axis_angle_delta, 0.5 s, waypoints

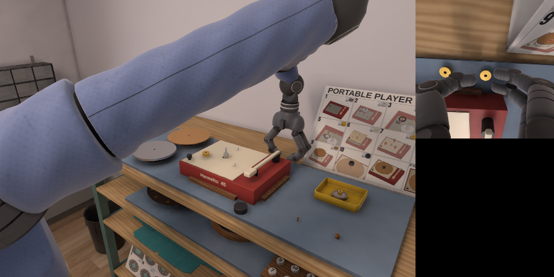R 904 -258 37, -1 1 -100, -1 -100 -1, 30, tips 0 -27 158, 15 25 160, -15 25 160. Base. Camera 29 -657 506, 69 61 -39, 65 -76 -3

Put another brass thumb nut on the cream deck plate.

position: -0.3 -0.1 -2.2; rotation: 0.36 -0.81 -0.46 0.1; gripper: 2.9; thumb: 0.0 -0.1 0.0; index: 0.0 0.0 0.0; middle: 0.0 0.0 0.0
base: 0.0 0.0 0.0
